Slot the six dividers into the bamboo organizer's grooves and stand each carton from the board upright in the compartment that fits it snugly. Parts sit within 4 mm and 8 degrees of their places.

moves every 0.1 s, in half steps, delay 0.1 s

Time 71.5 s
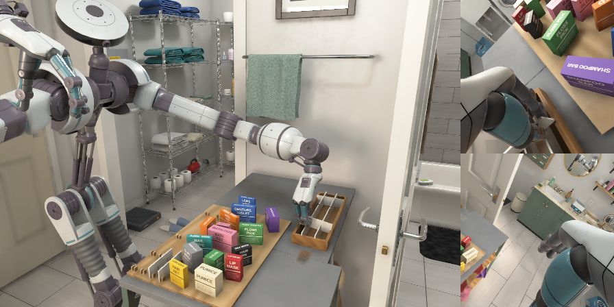C517 R413525416501600500595499469119t521486652i530630654m506630655e315558415 L569652532526595516549473583000t521453654i534431655m508434654e497584625

L494510498505500489500
L496512501495498495500
L498512501490498499500
L498512506481500507500
L501512511473502513500t503486495m500501499
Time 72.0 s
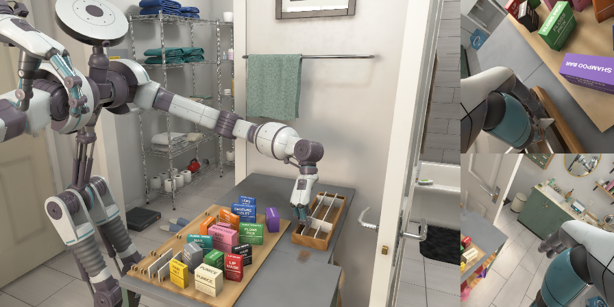C517 R413526416501600500595499469119t521486652i530630654m506630655e315558415 L568652532528596510547477585000t520454654i534433654m508434653e496585629

L504512516469502514500
L503512518469502514500
L503512513480500511500
L502514509492500506500
Lt503488497i498506498m500505498
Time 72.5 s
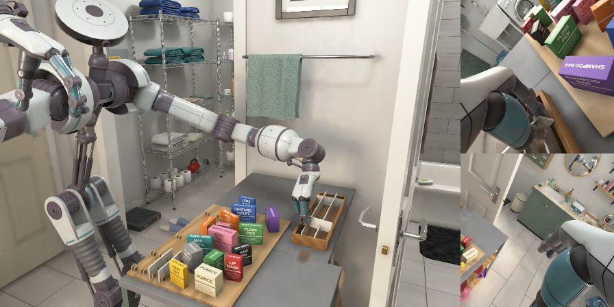C517 R412525416501600500595499469119t521486652i530630654m506630655e315558415 L569652533519598491548498587000t520451653i534431655m509432654e494590634

hold
hold
L501506504
L501496504
L501486502
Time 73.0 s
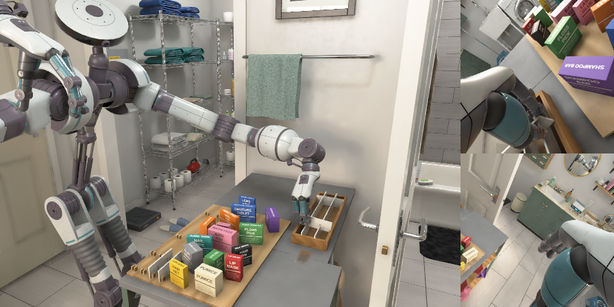C517 R413526416501600500595499469119t521486652i530630654m506630655e315558415 L569652534519598492549498587000t520451653i533431655m509432654e494590634

L499478502
L498478499503500497500
L496490499508500494500
L497498495513502489500
L498498493518502486500e511478499
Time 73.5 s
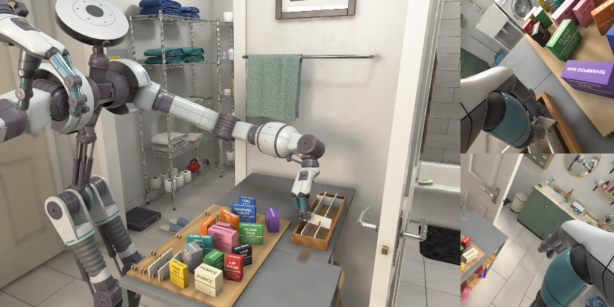C517 R412525416501600500595499469119t521486652i530630654m506630655e315558415 L569648534523597496549492587000t520451653i533431655m509432654e495588635

L494498490522502481500
L494502492524500480500
L492504492524500482500
L494504492521500483500
L494504492516502488500
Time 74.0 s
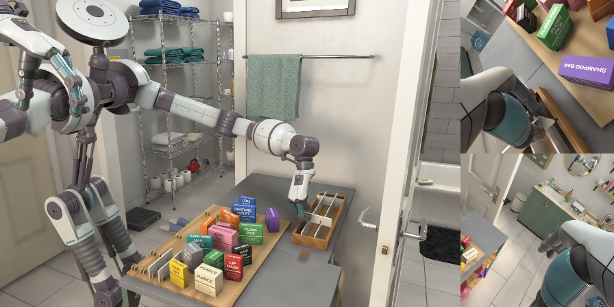C517 R413525416501600500595499469119t521486652i530630654m506630655e316558415 L568648532539591516546465582000t520451653i533431655m509432654e497583633

L497506495510502493500t502488496i499505498
L501502498505500497500
hold
hold
hold
L499502502493500502500
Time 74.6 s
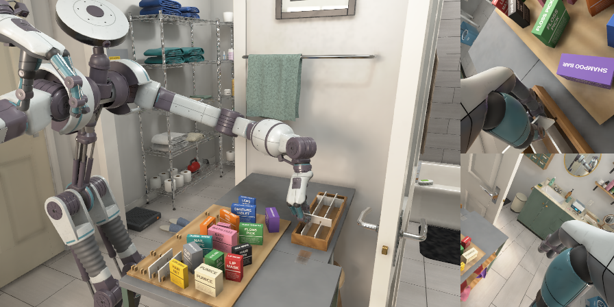C517 R413525416501600500595499469119t521486652i530630654m506630655e316558415 L568648532541589519545462581000t520451653i533431654m509432654e498582631

L501502504486500504500
L502504507482500505500
L502502507481500507500
L500504506481500507500
L503502505482500505500
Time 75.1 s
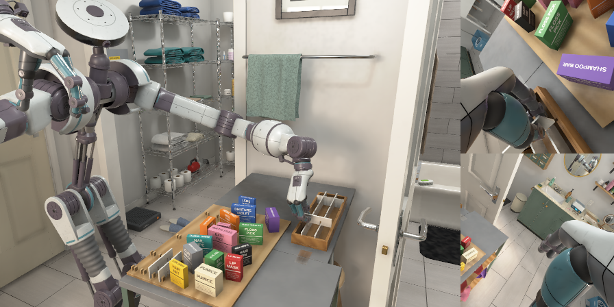C517 R413526416501600500595499469119t521486652i530630654m506630655e315558415 L568649533537593506547476585000t520451653i533431654m509432654e496586637

L501504504482500505500
L501504504482500505500
L503502505481500507500
L502502507481498507500t501488496i500504499e490514520
L502504507482498505500
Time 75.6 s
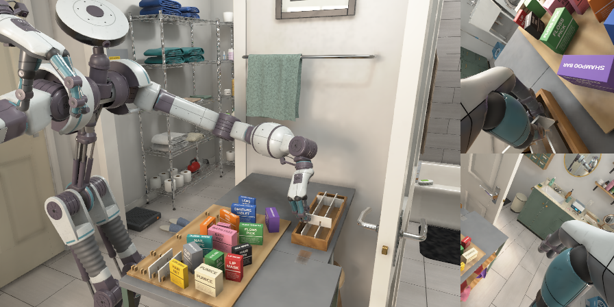C517 R413526416501600500595499469119t521486652i530630654m506630655e315558415 L568649533532595491547492588000t520451653i534431655m509432654e493591642

L502504507482500505500
L499508502
L502508501496500501500
L501510498
L500512500
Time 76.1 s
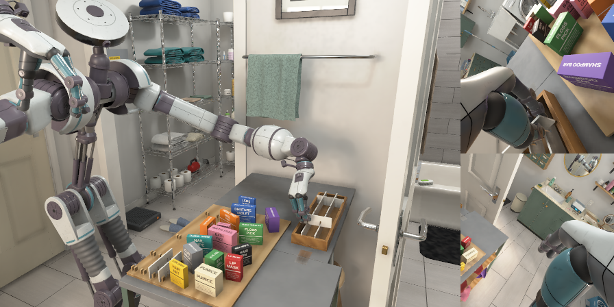C517 R413525416501600500595499469119t521486652i530630654m506630655e315558415 L569651534529594484547501588000t520451653i534431655m509432654e491594644

L498506499
hold
L500504500
hold
Lt501491497i499503499m499505498
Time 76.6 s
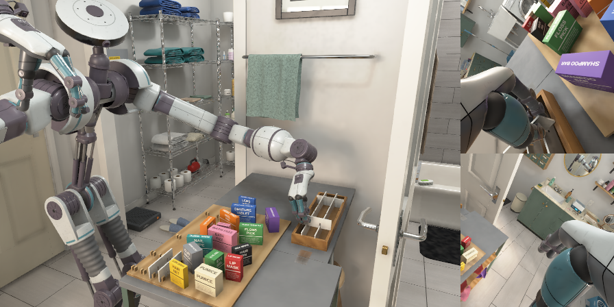C517 R413526416501600500595499469119t521486652i530630654m506630655e315558415 L568651534529594484547501588000t520451653i534431655m509432654e491594643

Lt500497499i500501499m500502499
Lt500501500i500499500m500499500
hold
Lt500501500i500499500m500499500
Li500499500m500499500
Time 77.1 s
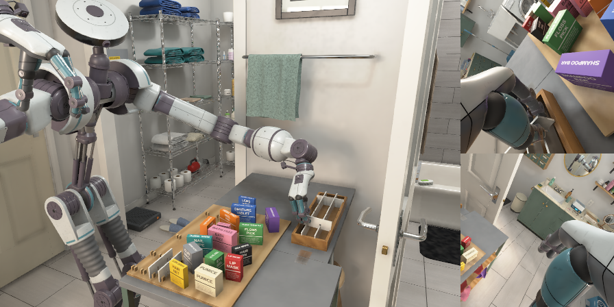C517 R413526416501600500595499469119t521486652i530630654m506630655e315558415 L569652534529594484547500588002t520453653i534430655m509430655e491594643

Lt500503500i500497500m500497500
Lt501507500i500495500m500495500
Lt502507500i500496500
Li500498500m500498500
Lt501502500
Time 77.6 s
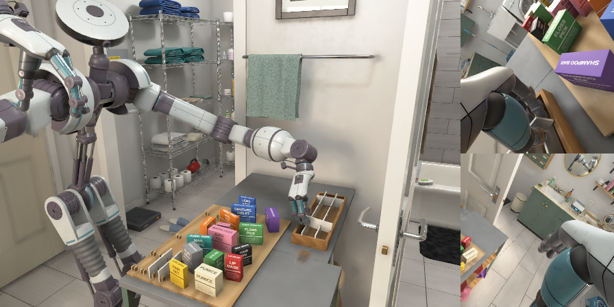C517 R413526416501600500595499469119t521486652i530630654m506630655e315558415 L569652534530594484547500588014t521459653i534425655m509425655e491594643

Lt500499500
Li499501500
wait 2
L509500496506500510500
L519498491511498520500
L527498487515498527500
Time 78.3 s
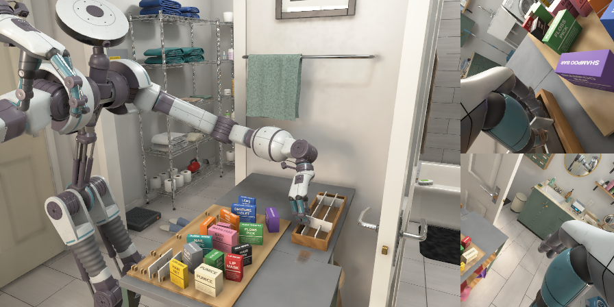C517 R412525416501600500595499469119t521486652i530630654m506630655e315558415 L570651533523596487547501588012t522458653i533426655m509425655e493592638

L527500487517498530500
L524500488517498530500
L524498488515498527500
L525498490513498522500t500501501
L519496491510498515500t500501500
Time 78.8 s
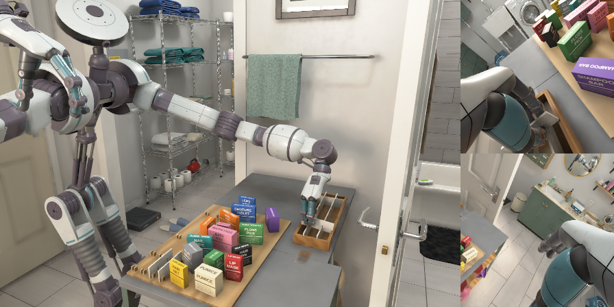C517 R413526416501600500595499469119t521486652i530630654m506630655e315558415 L575652531499600499546502589013t521459653i533425655m509425655e497579607

L507496496508498508500e489436383
L501496498
hold
hold
L502502501502500501500
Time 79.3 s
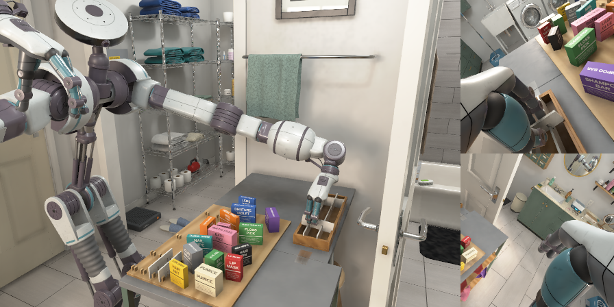C517 R413526416501600500595499469119t521486652i530630654m506630655e315558415 L575651531495600502545501589013t521459653i533426655m509425655e495571592

Le500496494
Le501502502
Le502504507
Le500498500
Le498498499
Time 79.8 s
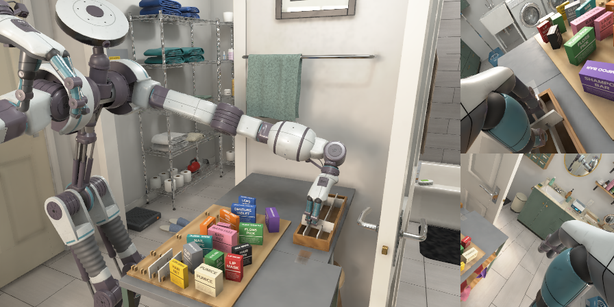C517 R413526416501600500595499469119t521486652i530630654m506630655e315558415 L575651530495600502545500589013t521459653i533426655m509425655e496570591

Le498500499
Le498502499
Le500500500
Le500500500
Le499500502
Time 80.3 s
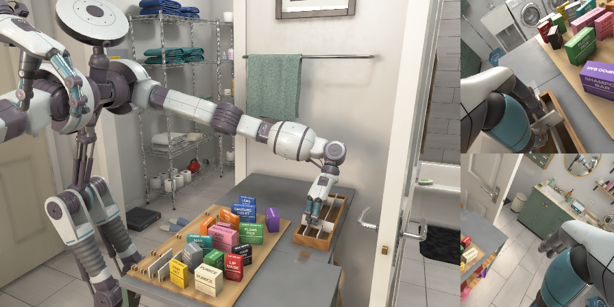C517 R413526416501600500595499469119t521486652i530630654m506630655e315558415 L575651530495600503545500589013t521459653i533426655m509425655e496570591

Le500500500
hold
hold
hold
hold
Lt500498500i500503500m500503500
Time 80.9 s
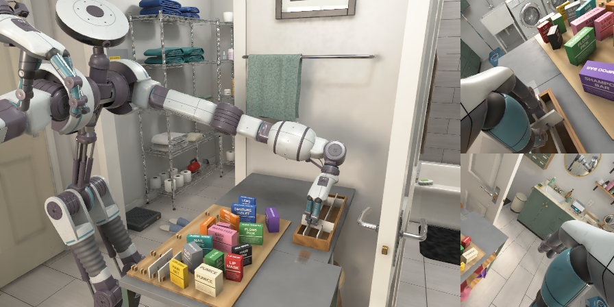C517 R413526416501600500595499469119t521486652i530630654m506630655e315558415 L575651531495600503545500589013t521459653i533426655m509425655e496570591

Lt500496500i500505500m500505500
Lt500496500i500506500m500505500
Lt500496500i500506500m500505500
Lt500496500i500506500m500505500
Lt500496500m500505500
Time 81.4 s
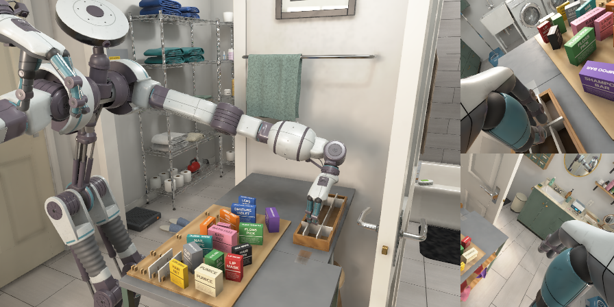C517 R413526416501600500595499469119t521486652i530630654m506630655e315558415 L575651531495600503545500589000t522453653i534434655m509433655e496570591

L500498500t500496500
L500492500t500498500m500501499
L500488500t500497499i500502499m500502499
L499486502t501493497i499504498m500504498
L499488502501500498500t501489496i499505497m499506497
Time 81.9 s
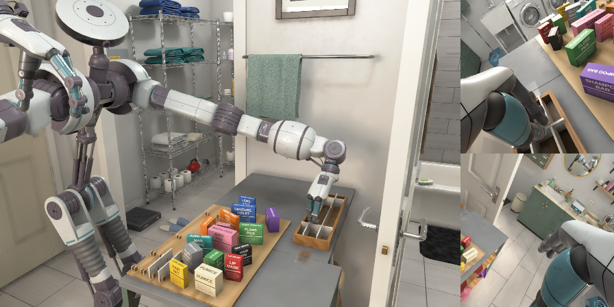C517 R413526416501600500595499469119t521486652i530630654m506630655e315558415 L575649531495600503545500589000t522449652i533437654m509437654e497571596

L498492499503500497500t500495499i499502499m499502499
L499494498508500494500t500499500i500501500m500501500
L495492495511500489500
L493492494517502484500m500501500
L491494493520502479500
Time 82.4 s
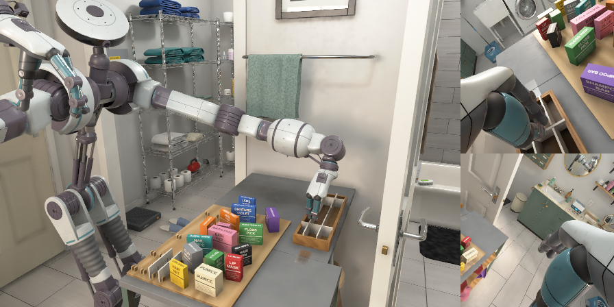C517 R413526416501600500595499469119t521486652i530630654m506630655e316558415 L575647530503599512545489589000t521450653i534436655m509437654e498574606

L493494490520502479500
L491496489520502481500
L493496490517502484500
L494496492511500489500
L497498495506500493500
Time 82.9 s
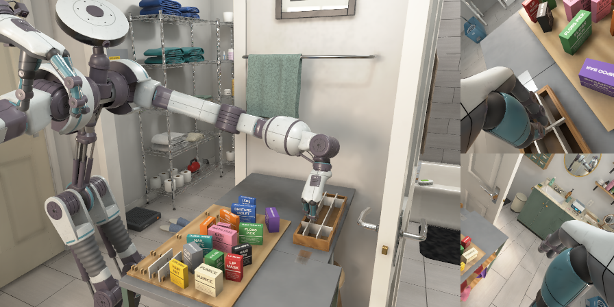C517 R413526416501600500595499469119t521486652i530630654m506630655e315558415 L574646528519594528542467584000t521450653i534436655m509437654e499573610

hold
hold
L500498500500500500500
hold
L496496499t500499500i499500500m500500499
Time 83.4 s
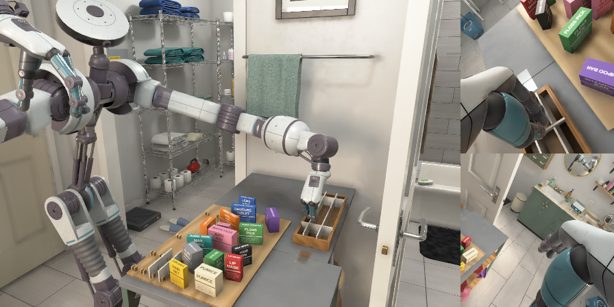C517 R413526416501600500595499469119t521486652i530630654m506630655e315558415 L574645528519594528542466584000t521450653i534436655m509437654e499573610

L492484498500498500500t500503500i500496500m500496500
L477476492498494501500t500507500i501491500m500490500
L449474482495488503500t500509500i501488501m500489500e506500547
L424484475495482505500i500492500
L411490469493476504500m500496501
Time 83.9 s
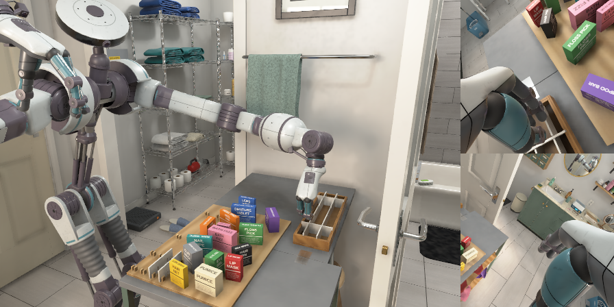C517 R413526416501600500595499469119t521486652i530630654m506630655e315558415 L564641525516595527536469588013t521458653i534425655m509426654e500574618

L408496466490472506500
L411500469488470505500
L417500471488470505500
L421500472489472503500
L425500473489472503500e492520537
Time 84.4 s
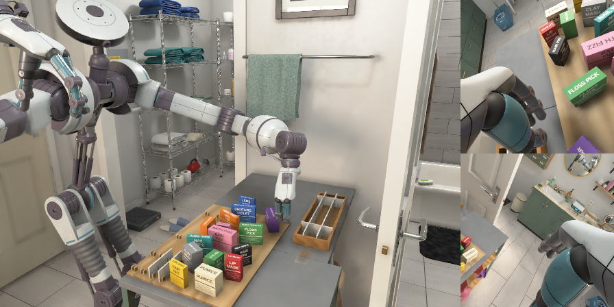C517 R413526416501600500595499469119t521486652i530630654m506630655e315558415 L542640516507597522513477597015t521459653i534425654m509424655e498581631

L426500473489472503500
L428502476489472503500
L428502476487472501500
L432500477487472501500
L432500477487472501500
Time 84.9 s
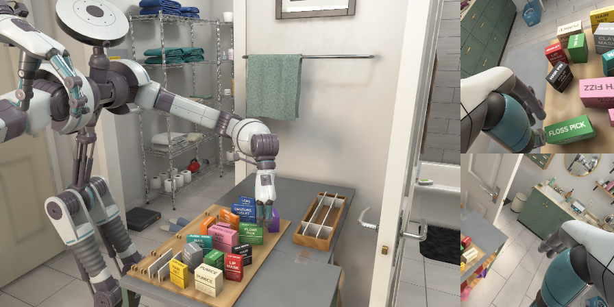C517 R413526416501600500595499469119t521486652i530630654m506630655e316558415 L521640509501599512486488598015t521459653i534425654m509424655e495587638

L432500477490472499500
L432502477490472499500
L432500475488472499500
L432502477488472497500e484532500
L432500477488472497500
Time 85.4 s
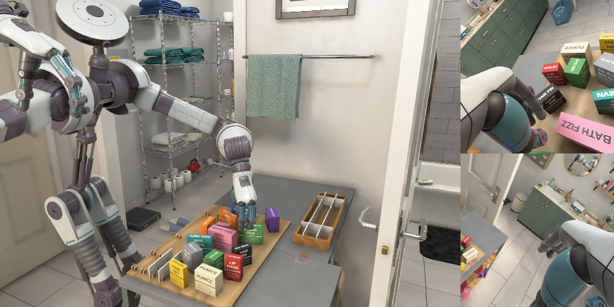C517 R413526416501600500595499469119t521486652i530630654m506630655e315558415 L506640503500600503464497593015t521459653i534425654m509424655e491595640

L430500476491472495500
L428502476491470495500
L428500474491470495500
L428500474489472495500
L425500473491472493500
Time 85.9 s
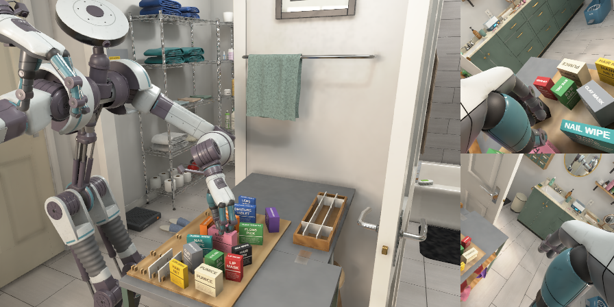C517 R413526416501600500595499469119t521486652i530630654m506630655e315558415 L488640496504600495441507581015t521459653i534425654m509424655e485607634

L422502474492472492500e468544450
L421502472492472492500
L419502471494472492500
L413502470494472492500
L410504467494472490500e452544418
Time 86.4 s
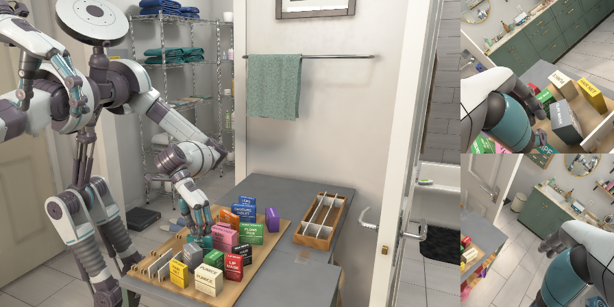C517 R413526416501600500595499469119t521486652i530630654m506630655e315558415 L466640488512599488422517560015t521459653i534425654m509424655e475619619

L402510464494472490500e446542410
L402518464496474491500e440540411
L409530468498478493500e439538423
L428536474500484494500e449528444
L459538484e468520472
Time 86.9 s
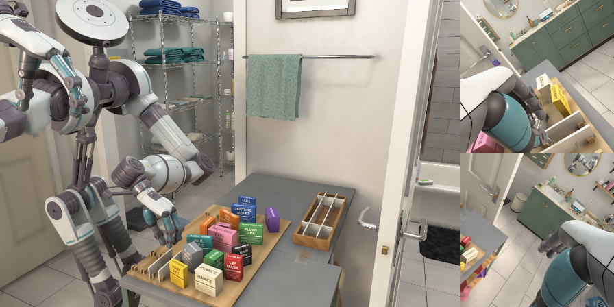C517 R413526416501600500595499469119t521486652i530630654m506630655e315558415 L445646480521597488413524544015t521459653i534425654m509424655e460629600

L485530494501498498500e485510496
L498520499
hold
hold
hold
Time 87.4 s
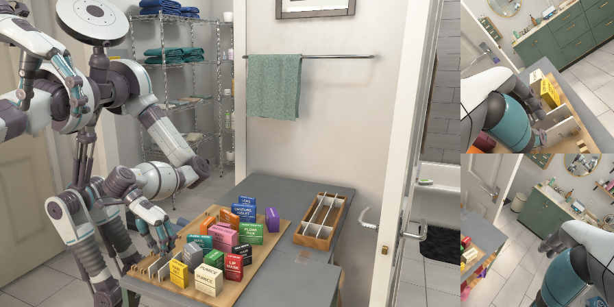C517 R413526416501600500595499469119t521486652i530630654m506630655e315558415 L444649480521597488413524544015t521459653i534425654m509424655e458630599

L500504500
L499514502500502500500
L499530502
L499542502
L500538500e495508509
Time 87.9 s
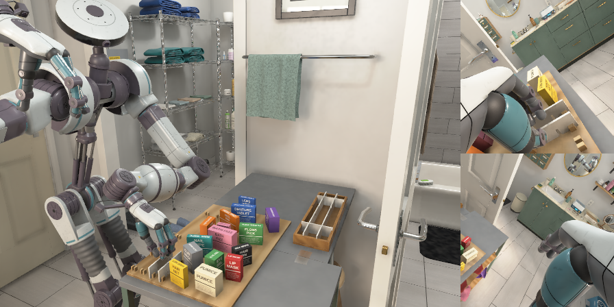C517 R413526416501600500595499469119t521486652i530630654m506630655e315558415 L444654480521597488414524544015t521459653i534425654m509424655e457632601

L500524500
hold
L502504501
hold
hold
Lt500499500i500501500m500501500
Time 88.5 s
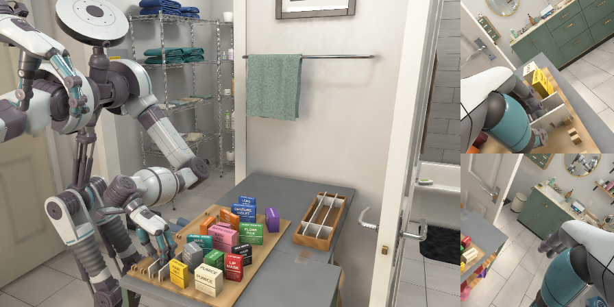C517 R413526416501600500595499469119t521486652i530630654m506630655e315558415 L444657480521597488414524544014t521459653i534425654m509425654e457633602

Lt500496500i500504500m500505500
Li500504500
Lt500496500i500505500m500505500
Lt500497500i500505500m500505500
Lt500497500i500505500m500505500
Lt500499500i500505500m501500500
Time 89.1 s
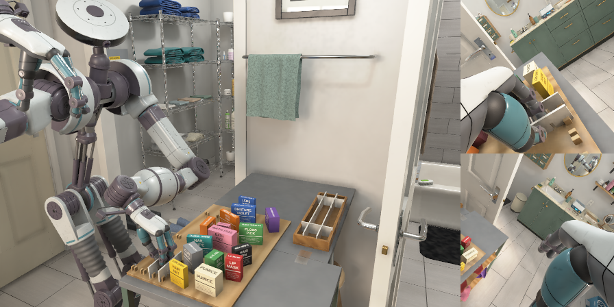C517 R413526416501600500595499469119t521486652i530630654m506630655e316558415 L444657480521597488414524544002t522454653i534432655m509432655e457632602

Lt500498499i499501499m500502498
Lt500493498i499502499m499504498
Lt501489496i499504497m499506497
L498496499t501490497i499505498
L500484500t501490497i499505498m500506497
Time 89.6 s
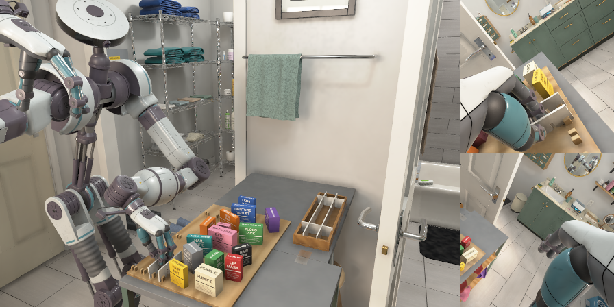C517 R413526416501600500595499469119t521486652i530630654m506630655e316558415 L444657480521597488414524544000t522452652i534432654m509433654e457633602

L500464500
L500436500e514482481
L504414501e520476472
L528410512501494502500e526472482
L553422527503488505500e528476497
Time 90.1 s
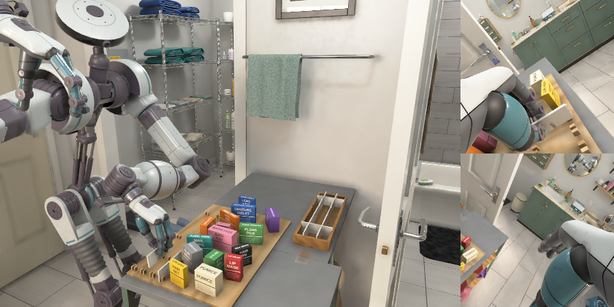C517 R413526416501600500595499469119t521486652i530630654m506630655e316558415 L445643480521597488414524544000t522453653i534433654m509433654e461628598

L582444540503480505500e528480518
L597472548505476505500e524488532
L606488552504472507500e522492539
L606494552504470507500e519494536
L603498549504470509500e516494533
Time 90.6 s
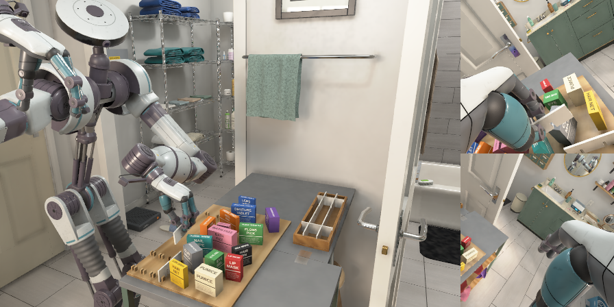C517 R413526416501600500595499469119t521486652i530630654m506630655e315558415 L470633493516599494404517525000t522453653i534433654m509433654e467625606

L599498546502470509500e513494528
L595498545502468507500e512494524
L590500544502468507500e519486520
L579500539500472506500e557446528
L569500534500476506500e578418532
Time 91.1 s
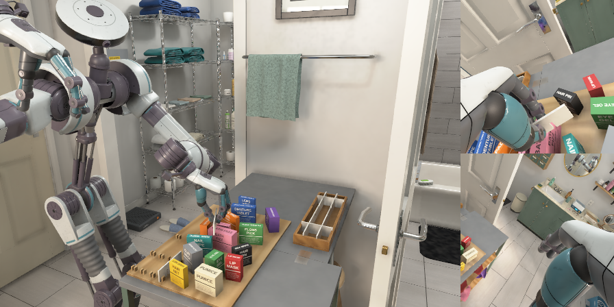C517 R413526416501600500595499469119t521486652i530630654m506630655e315558415 L491633504509600499400509501000t522453653i534433654m509433654e473620613

L568498533500478506500e571420530
L573500537500474508500e551436527
L580498541500470508500e541448526
L584496542500470508500e530458525
L582500542497470510500e523468523
